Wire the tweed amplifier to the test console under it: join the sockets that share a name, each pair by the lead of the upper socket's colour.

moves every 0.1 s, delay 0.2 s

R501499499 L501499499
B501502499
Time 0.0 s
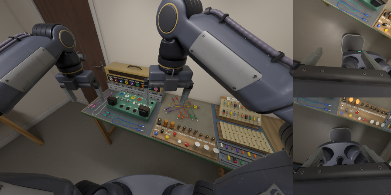C541 R515564310500600500600500496110e564539259 L436576328500600500600500496110e420541255 E501541

B503508496
R499500499 L499500499 B507516492
B510525488
B514532485
B517539481
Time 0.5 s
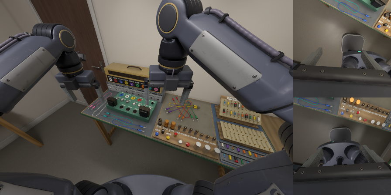C541 R514564310500600500600500496110e564539259 L436576328500600500600500496110e420541255 E501541

B520545478
B522551475
B524555473
B525558471
B526560471
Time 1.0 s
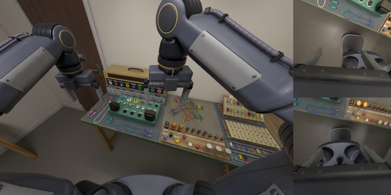C541 R514564310500600500600500496110e566539258 L436576328500600500600500496110e422541253 E501541

B527562470
B529564468
B528563469
B527563469
B525557472
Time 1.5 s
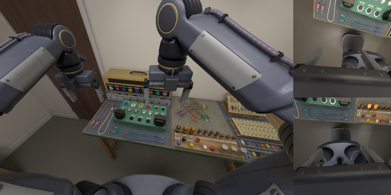C541 R514564310500600500600500496110e567539258 L436576328500600500600500496110e423541253 E501541

B525556473
B522550476
B519545477
B516538481
B514532485
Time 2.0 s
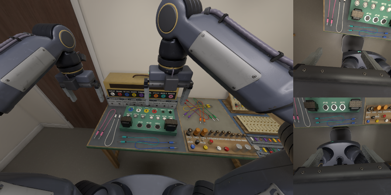C541 R515564310500600500600500496110e566539258 L436576328500600500600500496110e422541253 E501541

B511526488
B507517491
B504509495
hold
hold
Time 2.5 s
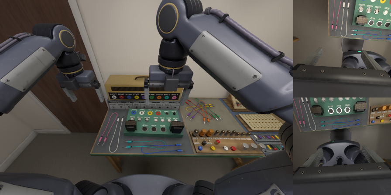C541 R515564310500600500600500496110e565539258 L437576328500600500600500496110e421541255 E501541

hold
hold
E498500
E482500
E457500
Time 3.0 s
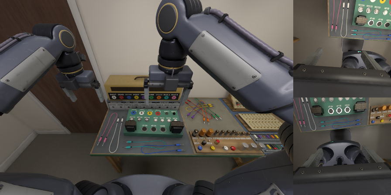C541 R514564310500600500600500496110e563539259 L436576328500600500600500496110e420541255 E501541

E436500
E434500
E454500
hold
hold
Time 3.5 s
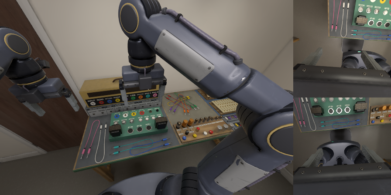C541 R494564312500600500598500521110e554539274 L413576310500600500598500521110e415541235 E487541

hold
hold
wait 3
L501501500
L499504502500499502500
L496508506500498503500
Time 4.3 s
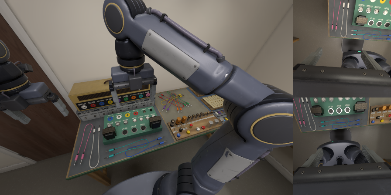C541 R489564312500600500597500526110e551539277 L409576305500600500597500526110e415541231 E484541

L493513509500498505500
L490519512500497507500
L488523515501497508500
L486527517501497508500e493502510
L484531518502498509500e490504511
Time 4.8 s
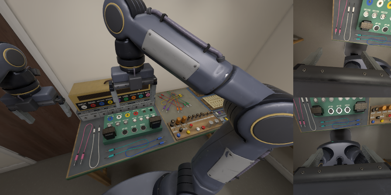C541 R489564312500600500597500526110e551539277 L405583310491600500595508530110e415541234 E484541

L481535519503498510500e490504511
L483537520504500510500e489505512
L483538520505501509500e487506511
L485539519506502508500e485508509
L488539518507504506500e483509507
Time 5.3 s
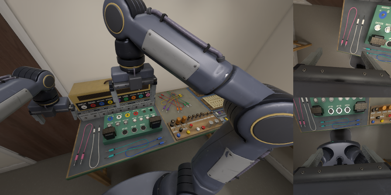C541 R489564311500600500597500526110e551539277 L396602321474597504592523533110e410543240 E484541

L491538517509506504500e481510505
L495536517510507503500e480511502
L500533515511507501500e479512500
L504530514512508499500e478514496
L508524513513509497500e479514493
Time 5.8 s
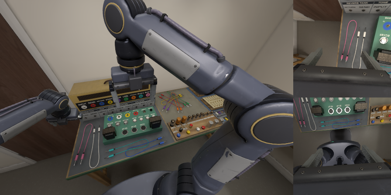C541 R489564311500600500597500526110e551539277 L391624332467592521592526528110e400549244 E484541

L513519511514509496500e480514491
L516513509514508495500e482513489
L517508507513508495500e484513488
L517504505512508495500e486512487
L517502503511507495500e488511487
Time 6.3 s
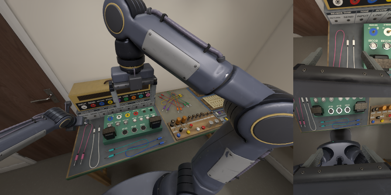C541 R489564311500600500597500526110e551539277 L397635338479585548597513519110e389556241 E484541

L515499501510506495500e490510488
L513497500508505496500e492508489
L511496500506504497500e494506492
L508497500505503498500e496505495
L505498499e497503497
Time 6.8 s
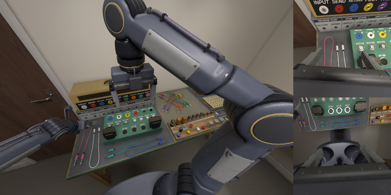C541 R489564311500600500597500526110e551539277 L405635340493576564600502508110e383561234 E484541

Le499501499
hold
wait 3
L502498499
hold
hold
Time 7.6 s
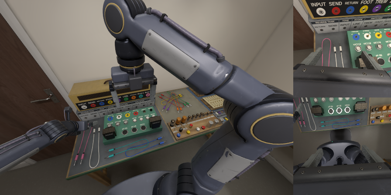C541 R489564312500600500597500526110e551539277 L406635340495574567600500507110e382563233 E484541

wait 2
R502501501
R501504505501501500500
R501508509502502499500
R500511513503503498500
R500514517503503498500e499502508
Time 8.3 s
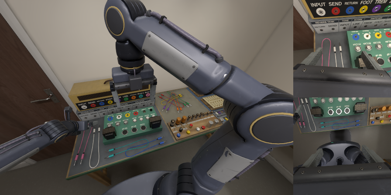C541 R489566313500600501597499525110e551539277 L406634340495574567600500507110e382563233 E484541

R501517520504504498500e501502511
R502520524505504498500e501502510 L501499499
R503523527505503498500e500503510
R505526529505503498500e501504511
R507528532506504498500e502504513
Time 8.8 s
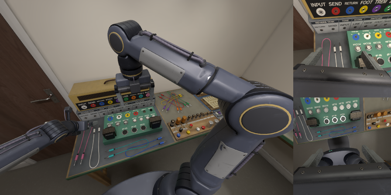C541 R489575325505600508598494518110e551539281 L406635339495574567600500507110e382563232 E484541

R508530533507503497500e503504514
R510532534507502497500e505505515
R512533534507501498500e507506516
R514535534508500498500e509507516
R514535532508499499500e511508516
